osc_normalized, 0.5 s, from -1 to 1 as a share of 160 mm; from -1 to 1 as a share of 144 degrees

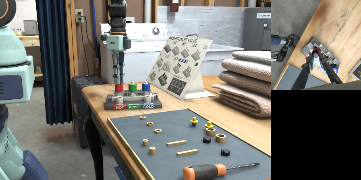R 419 316 874, -1 0 -100, 65 76 0, 20. Camera 160 -765 1112, 28 93 -25, 96 -29 0

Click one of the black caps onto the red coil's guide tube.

[-0.001, 0.000, 0.041, 0.000, 0.000, 0.000, 0.56]
